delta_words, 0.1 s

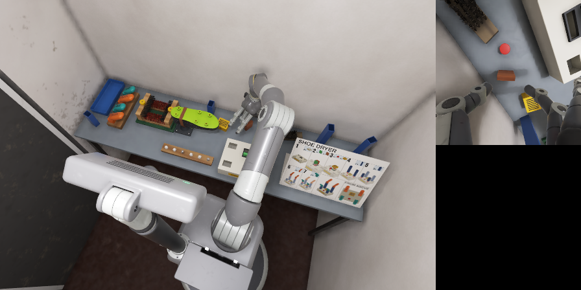R 169 1245 786, -4 100 -3, -75 -5 -66, 66, tips 0 -46 175, 30 125 157, 0 44 178, -30 125 157. Base. Camera 1368, -1 90 44, 100 1 0

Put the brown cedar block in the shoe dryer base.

R right 1 down 29 away 3 ccw 2 tipright 1 open 1t500500500i500500500m500500500r500499500 B500500500
